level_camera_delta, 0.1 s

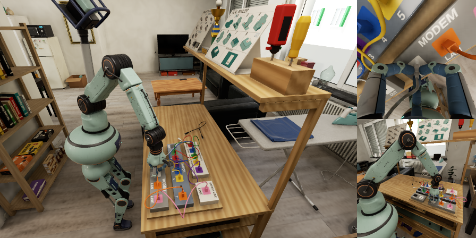R -112 699 640, -3 100 5, -91 0 -42, 11, tips 0 -13 130, 11 8 131, -12 8 130. Base. Camera 1580, 0 50 87, 100 0 0

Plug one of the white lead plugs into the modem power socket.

R499487500500500500512t500494501i507503500m494503501 B500500500
